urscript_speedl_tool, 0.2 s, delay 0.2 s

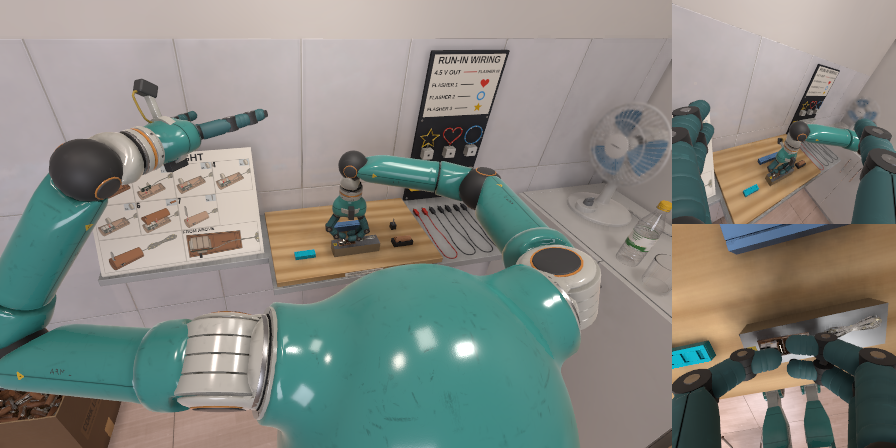R 63 668 805, 0 100 1, 100 0 8, 3, tips 0 -11 129, 12 10 131, -12 10 131. L -175 244 590, 45 7 89, 86 -29 -41, 126, tips 0 75 145, 12 -74 147, -12 -74 147. Base. Camera 731, 3 61 79, 100 -5 0

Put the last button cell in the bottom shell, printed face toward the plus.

speedl(in_tool([0.000, 0.000, 0.022, 0.00, 0.00, 0.00]), a=5) # right
rq_move(248) # right
set_thumb([0.000, 0.000, 0.000]) # right
set_index([0.000, 0.000, 0.000]) # right
set_middle([0.000, 0.000, 0.000]) # right
speedl(in_tool([0.000, 0.000, 0.000, 0.00, 0.00, 0.00]), a=5) # left
rq_move(0) # left
set_thumb([0.000, 0.000, 0.000]) # left
set_index([0.000, 0.000, 0.000]) # left
set_middle([0.000, 0.000, 0.000]) # left
set_base([0.000, 0.000, 0.00])
